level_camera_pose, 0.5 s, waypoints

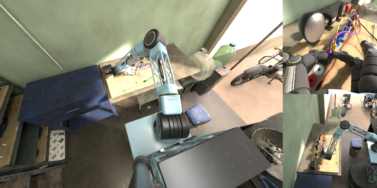R -91 797 840, 55 49 68, 79 -5 -61, 5, tips 0 -18 156, 30 97 175, 0 11 159, -30 94 177. Camera 850, 0 86 52, 100 0 0
R477699460555549568579495439005t500500500i500500500m500500500r500500500

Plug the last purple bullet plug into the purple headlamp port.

R477700460555549568580495440000t500516492i500497501m500473480r500499500
